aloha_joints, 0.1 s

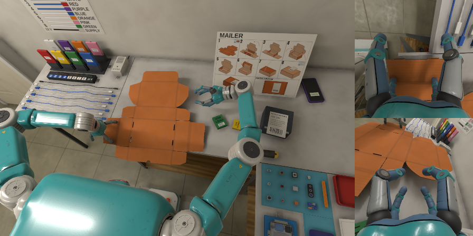R joints 70 45 -51 42 140 -83 19, 614 -216 872, -2 92 -39, 95 -11 -30, 50, tips 0 -32 123, 32 0 123, 0 31 123, -31 0 123. L joints 79 65 -79 129 69 -86 -48, 409 250 789, 23 15 -96, 62 74 27, 126, tips 0 73 123, 73 0 123, 0 -74 123, -73 0 123. Torso joints 316. Base. Camera 93 -316 1653, 44 20 -87, 20 -97 -13
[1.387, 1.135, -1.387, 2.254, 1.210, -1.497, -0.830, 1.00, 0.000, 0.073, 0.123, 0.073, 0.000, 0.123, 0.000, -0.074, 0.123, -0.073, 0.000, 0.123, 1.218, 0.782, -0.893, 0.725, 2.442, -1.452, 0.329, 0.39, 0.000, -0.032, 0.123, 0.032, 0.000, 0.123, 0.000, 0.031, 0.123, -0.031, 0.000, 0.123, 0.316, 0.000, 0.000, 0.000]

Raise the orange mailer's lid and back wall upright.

[1.382, 1.128, -1.415, 2.330, 1.070, -1.538, -0.723, 0.93, 0.000, 0.073, 0.123, 0.073, 0.000, 0.123, 0.000, -0.067, 0.125, -0.072, 0.000, 0.123, 1.222, 0.669, -0.798, 0.547, 2.451, -1.497, 0.302, 0.40, 0.000, -0.032, 0.123, 0.032, 0.000, 0.124, 0.000, 0.032, 0.123, -0.032, 0.000, 0.123, 0.311, 0.000, 0.000, 0.000]
